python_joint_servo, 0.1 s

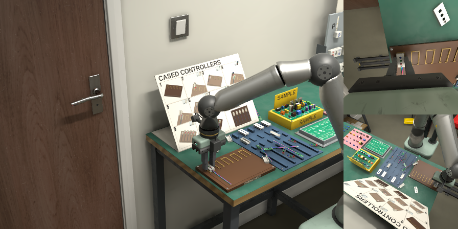R joints -20 23 26 97 -12 62 51, 424 331 26, 0 -1 -100, 0 -100 1, 20. Torso joints 283. Camera -548 1130 857, 74 -50 -45, -56 -83 -2
arm.servo_j([-0.357, 0.405, 0.461, 1.700, -0.208, 1.087, 0.882])
arm.gripper.move(0.020)
torso.move(0.283)

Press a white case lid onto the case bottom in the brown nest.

arm.servo_j([-0.358, 0.407, 0.460, 1.703, -0.209, 1.081, 0.883])
arm.gripper.move(0.013)
